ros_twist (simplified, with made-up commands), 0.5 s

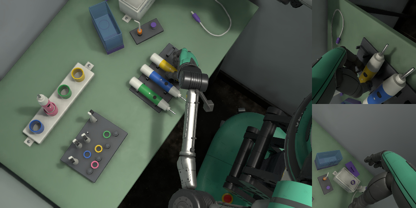R 575 -224 354, 0 0 -100, 100 0 0, 96, tips 15 -12 123, 21 106 124, 4 106 125, -13 107 122, -28 104 102. L 470 -90 33, 61 10 -78, 23 92 30, 11, tips 15 -28 124, 15 -65 125, 7 -43 66, -9 -40 59, -21 -40 53. Base. Camera 344 348 1309, 9 -24 -97, -91 -42 2

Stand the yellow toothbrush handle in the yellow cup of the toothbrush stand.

right_twist: {linear: {x: 0.000, y: 0.000, z: 0.000}, angular: {x: 0.00, y: 0.00, z: 0.00}}
right_gripper: {position: 0.096}
right_thumb: {thumb_x: 0.000, thumb_y: 0.000, thumb_z: 0.000}
right_index: {index_x: 0.000, index_y: 0.000, index_z: 0.000}
right_middle: {middle_x: 0.000, middle_y: 0.000, middle_z: 0.000}
right_ring: {ring_x: 0.000, ring_y: 0.000, ring_z: 0.000}
right_little: {little_x: 0.000, little_y: 0.000, little_z: 0.000}
left_twist: {linear: {x: 0.035, y: 0.016, z: 0.079}, angular: {x: -0.20, y: 0.05, z: 0.21}}
left_gripper: {position: 0.000}
left_thumb: {thumb_x: 0.000, thumb_y: 0.000, thumb_z: 0.000}
left_index: {index_x: 0.000, index_y: 0.000, index_z: 0.000}
left_middle: {middle_x: 0.000, middle_y: -0.002, middle_z: -0.007}
left_ring: {ring_x: -0.002, ring_y: -0.003, ring_z: -0.002}
left_little: {little_x: -0.001, little_y: -0.002, little_z: -0.003}
cmd_vel: {linear: {x: 0.000, y: 0.000}, angular: {z: 0.000}}
